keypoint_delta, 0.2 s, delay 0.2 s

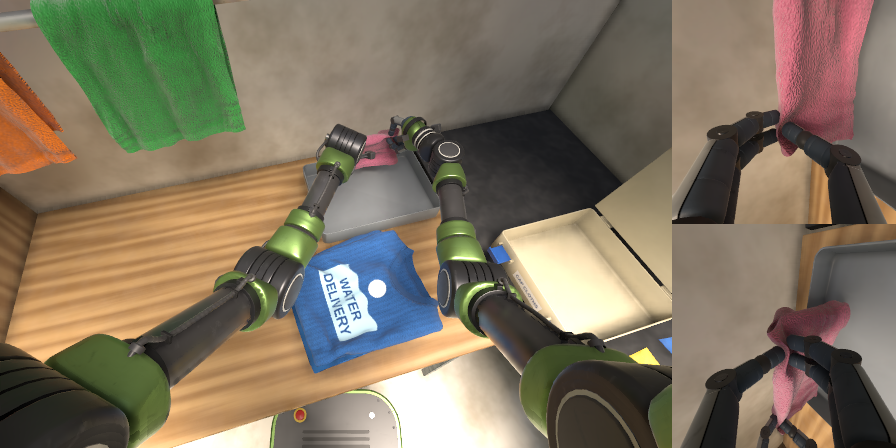R 167 674 742, -35 66 67, 30 75 -58, 1, tips 0 -7 142, 12 11 145, -12 11 146. L 9 674 697, -7 45 89, 3 89 -45, 1, tips 0 6 142, 12 -12 147, -12 -11 146. Base. Head 0 57. Camera 860, 0 84 54, 100 0 0

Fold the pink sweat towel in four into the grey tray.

R494536518503507496501500501t500513494i500486494m500485493 L495534518499503499499511496t500485493i500517493m500517493 B500500500
